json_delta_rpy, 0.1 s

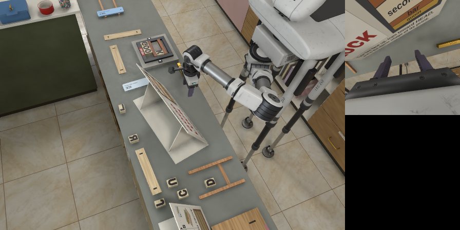R 586 -60 157, 1 0 -100, -17 -99 0, 64. Base. Camera 1050 626 1212, -27 -46 -84, -90 44 4

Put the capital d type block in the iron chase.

{"arm": {"position": {"x": -2.3, "y": 26.7, "z": -0.2}, "rotation": {"roll": 0.0, "pitch": 0.0, "yaw": 5.3}}}
